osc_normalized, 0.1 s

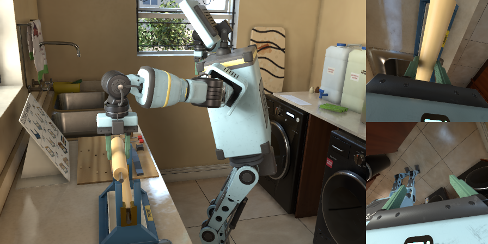R 249 -375 294, 0 0 -100, 0 -100 0, 110. L 237 796 245, -1 2 -100, -89 -45 0, 40. Base. Camera -174 1678 666, 23 -92 -31, -97 -25 3

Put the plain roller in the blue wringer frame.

[0.000, 0.000, 0.000, 0.000, 0.000, 0.000, -1.00, 0.000, -0.056, -0.002, 0.007, 0.007, 0.003, 1.00, 0.000, 0.000, 0.000]
